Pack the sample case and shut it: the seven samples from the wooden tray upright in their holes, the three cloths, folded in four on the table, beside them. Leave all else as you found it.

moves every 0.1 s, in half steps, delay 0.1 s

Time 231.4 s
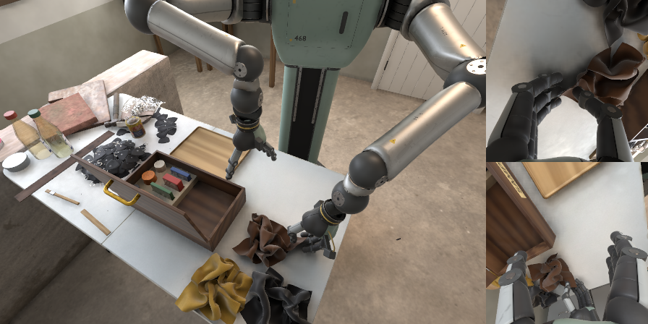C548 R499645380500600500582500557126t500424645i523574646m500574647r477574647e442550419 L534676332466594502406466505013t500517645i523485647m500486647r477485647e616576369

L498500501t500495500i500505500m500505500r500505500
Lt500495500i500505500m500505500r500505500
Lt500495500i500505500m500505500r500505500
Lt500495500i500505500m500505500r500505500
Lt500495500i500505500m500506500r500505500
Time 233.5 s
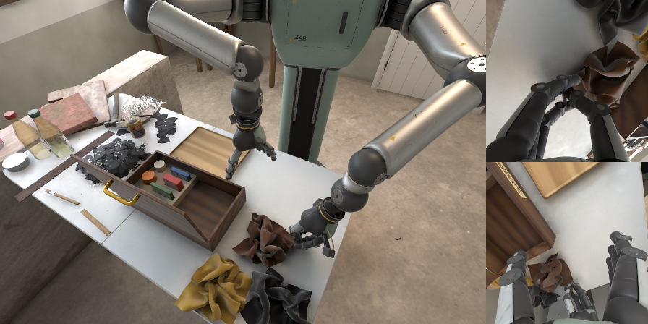C548 R499645380500600500582500557126t500424645i523574646m500574647r477574647e442550419 L533673332466594502406466505000t500503644i523511641m500489650r477510641e616575368

L510474507501496498500
L514468508500494494500
L518462510500492494500
L523460515500492494500m500524490
L525464520502492492500
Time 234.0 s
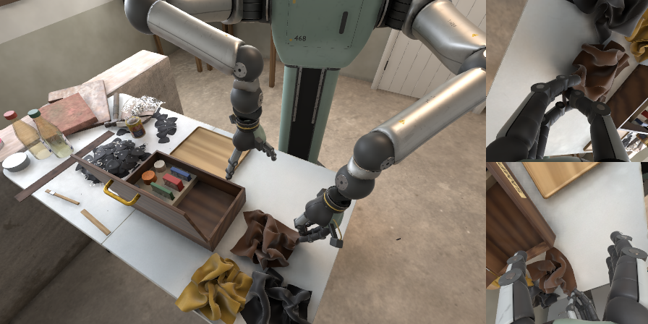C548 R499645380500600500582500557126t500424645i523574646m500574647r477574647e442550419 L536665333469595500405469500000t500503644i523511641m500489650r477510641e619569368

L527466521500492494500
L528472523500492494500
L530474526502492492500
L530474526502492492500
L532476526500492494500
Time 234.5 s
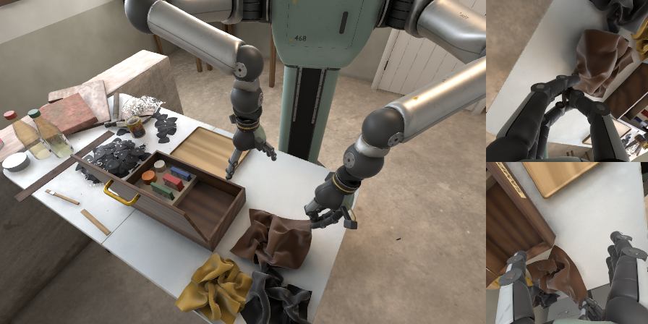C548 R499645380500600500582500557126t500424645i523574646m500574647r477574647e442550419 L544657339475597499403475492000t500503644i523511641m500489650r477510641e626564369

L531478528500492494500
L531480530500492494500
L531480528500492494500
L527482523502492494500
L518488516501494496500
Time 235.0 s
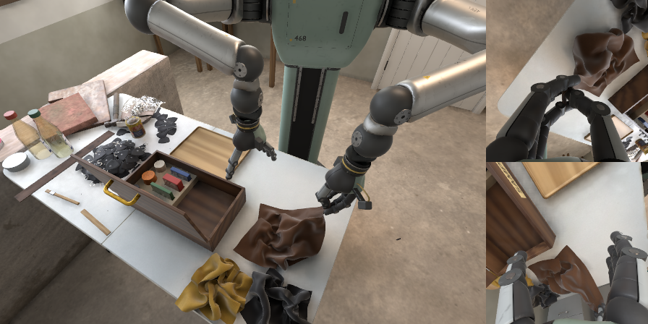C548 R499645380500600500582500557126t500424645i523574646m500574647r477574647e442550419 L552651346481598496403481485000t500503644i523511641m500489650r477510641e633560370

L510494509
L503498505501500498500
hold
L499498502
hold
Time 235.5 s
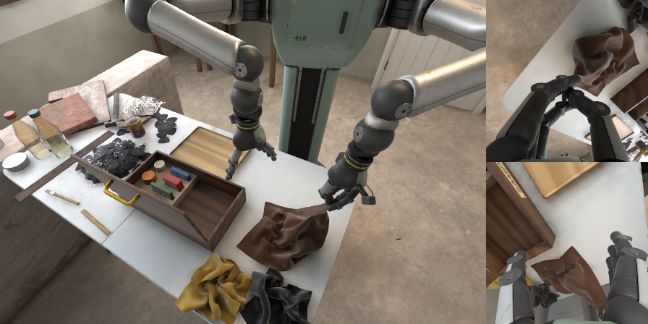C548 R499645380500600500582500557126t500424645i523574646m500574647r477574647e442550419 L554651348483598497403483483000t500502644i523511641m500489650r477510641e634559370

R504500501500498500500t500503500i500497500m500497500r500497500
R505502497500492500500t500506500i500493500m500494500r500493500
R508504494500486500500t500509500i500491500m500491500r500491500e513488491
R511506491500478500500t500510500i500490500m500490500r500490500e521480487
R514506488500474500500t500510500i500490500m500489500r500490500
R514506488500474500500t500508500i500489500m500489500r500489500
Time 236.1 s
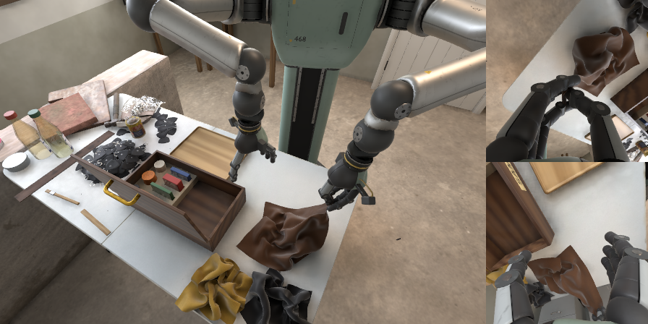C548 R500646378500600500575500566113t500433645i523564647m500564647r477564647e444547418 L554651348483598497403483483000t500502644i523511641m500489650r477510641e634559370

R512508487500474500500t500506500i500489500m500489500r500490500
R512508487498474499500t500506500i500488500m500489500r500490500
R512508487498474499500t500507500i500488500m500489500r500490500
R512508487500472500500t500508500i500488500m500489500r500489500
R512508489500472500500t500508499i500488500m500489500r500489500
